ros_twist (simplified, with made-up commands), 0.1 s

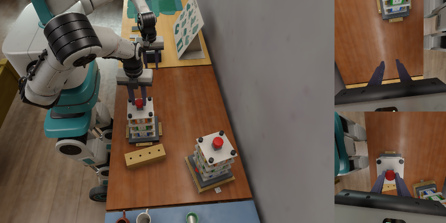R 318 -119 227, 0 0 -100, 99 -15 0, 35. L 380 150 179, 0 0 -100, -100 1 0, 41. Base. Camera 391 -721 931, 5 61 -79, 100 -9 -1

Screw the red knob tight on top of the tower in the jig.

right_twist: {linear: {x: 0.000, y: 0.000, z: 0.000}, angular: {x: 0.00, y: 0.00, z: 0.17}}
right_gripper: {position: 0.050}
left_twist: {linear: {x: 0.000, y: 0.000, z: 0.000}, angular: {x: 0.00, y: 0.00, z: 0.00}}
left_gripper: {position: 0.041}
cmd_vel: {linear: {x: 0.000, y: 0.000}, angular: {z: 0.00}}
